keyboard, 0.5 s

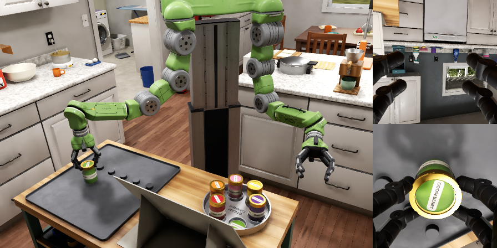R -468 788 1180, -1 100 0, -93 0 -38, 43, tips 19 -28 146, 18 30 146, -18 26 146, -18 -25 145. L 425 719 956, -26 34 -90, 96 0 -28, 68, tips 19 42 146, 18 -42 147, -18 -42 147, -18 42 147. Base. Camera 883, -2 46 89, 100 5 0

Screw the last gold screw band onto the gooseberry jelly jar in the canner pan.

R> d4 r51 s4 q16 x15 index 0 0 -1 middle 0 0 -1 ring 0 0 -1 L> a17 s1 e2 x1
